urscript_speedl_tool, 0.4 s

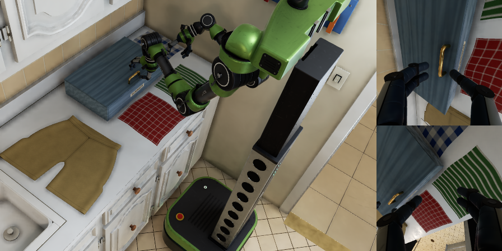R 146 1336 1573, -30 95 -2, 90 29 32, 68, tips 0 -43 146, 12 42 147, -12 42 147. L -40 1362 1432, -45 84 31, 69 55 -47, 40, tips 0 29 145, 12 -28 147, -12 -28 147. Base. Camera 1539, 12 77 63, 99 -15 0

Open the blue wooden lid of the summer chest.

speedl(in_tool([0.004, -0.051, -0.050, 0.39, 0.23, 0.51]), a=5) # right
rq_move(132) # right
set_thumb([0.000, 0.009, 0.000]) # right
set_index([0.000, -0.006, 0.000]) # right
set_middle([0.000, -0.006, 0.000]) # right
speedl(in_tool([0.000, 0.000, 0.000, 0.00, 0.00, 0.00]), a=5) # left
rq_move(175) # left
set_thumb([0.000, 0.000, 0.000]) # left
set_index([0.000, 0.000, 0.000]) # left
set_middle([0.000, 0.000, 0.000]) # left
set_base([0.000, 0.000, 0.000])
